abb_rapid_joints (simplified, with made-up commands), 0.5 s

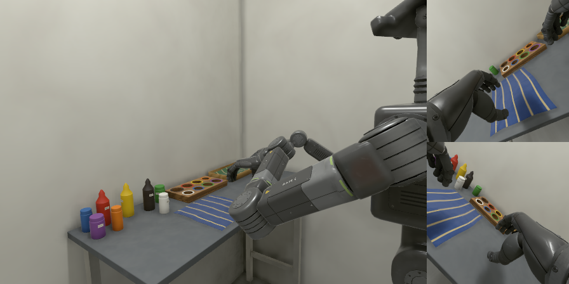R joints 38 28 -18 99 40 -67 0, 597 -199 134, 31 14 -94, 86 37 34, 57, tips 15 10 124, 21 82 125, 4 83 125, -12 84 121, -28 85 110. L joints 57 10 -63 102 1 -97 67, 542 -2 135, 34 5 -94, -93 -12 -34, 57, tips 15 -11 125, 21 -83 126, 4 -83 126, -12 -83 122, -28 -85 109. Torso joints 322. Base. Camera -66 754 448, 70 -70 -16, -71 -70 -3
T_ROB_R: MoveAbsJ [37.7,27.6,-17.7,98.9,39.8,-66.7,0.4], v10, fine, tool0;
T_ROB_R: g_MoveTo 57.3;
T_ROB_R: Set_thumb [14.6,10.4,124.3];
T_ROB_R: Set_index [21.1,82.5,125.1];
T_ROB_R: Set_middle [3.8,82.9,125.3];
T_ROB_R: Set_ring [-12.3,83.7,121.4];
T_ROB_R: Set_little [-27.9,85.5,109.5];
T_ROB_L: MoveAbsJ [56.7,10.4,-62.9,101.7,0.5,-97.3,67.3], v10, fine, tool0;
T_ROB_L: g_MoveTo 57.0;
T_ROB_L: Set_thumb [14.8,-10.7,124.5];
T_ROB_L: Set_index [21.3,-82.6,125.5];
T_ROB_L: Set_middle [3.7,-82.8,125.5];
T_ROB_L: Set_ring [-12.3,-83.5,121.8];
T_ROB_L: Set_little [-27.9,-85.1,109.0];
Set_torso [322.1];
Set_base [0.0,0.0,0.0];

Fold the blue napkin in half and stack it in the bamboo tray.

T_ROB_R: MoveAbsJ [28.4,21.4,-21.3,109.7,22.5,-64.0,10.8], v200, fine, tool0;
T_ROB_R: g_MoveTo 63.7;
T_ROB_R: Set_thumb [14.6,7.0,124.3];
T_ROB_R: Set_index [21.1,85.8,125.1];
T_ROB_R: Set_middle [3.9,86.5,125.2];
T_ROB_R: Set_ring [-12.6,87.7,121.5];
T_ROB_R: Set_little [-27.0,88.4,109.5];
T_ROB_L: MoveAbsJ [49.7,25.4,-63.0,114.0,-2.2,-88.7,68.2], v200, fine, tool0;
T_ROB_L: g_MoveTo 63.7;
T_ROB_L: Set_thumb [14.8,-7.0,124.5];
T_ROB_L: Set_index [21.3,-86.4,125.5];
T_ROB_L: Set_middle [3.7,-86.6,125.5];
T_ROB_L: Set_ring [-12.4,-87.2,121.8];
T_ROB_L: Set_little [-26.8,-87.2,110.0];
Set_base [-0.2,0.1,0.0];
